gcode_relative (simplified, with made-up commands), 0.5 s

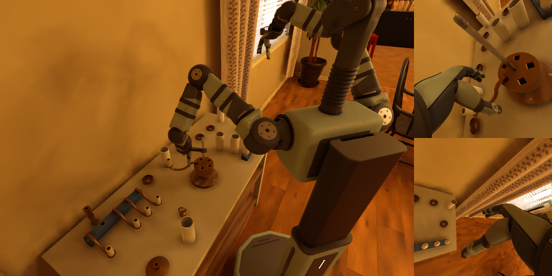R 554 -13 1332, 0 0 -100, 100 0 0, 81, tips 13 -11 103, 20 89 104, 5 90 105, -9 34 55. L 346 423 938, -1 1 -100, -98 17 1, 70, tips 13 1 104, 20 -81 105, 5 -80 105, -8 -34 55. Base. Camera -432 515 1642, 78 -18 -60, -25 -97 -2

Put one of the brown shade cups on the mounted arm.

T1 G91 G1 X0.0 Y0.5 Z0.0
T2 G91 G1 X30.5 Y114.1 Z-3.7 A0.0 B-0.2 C4.2 S69.7
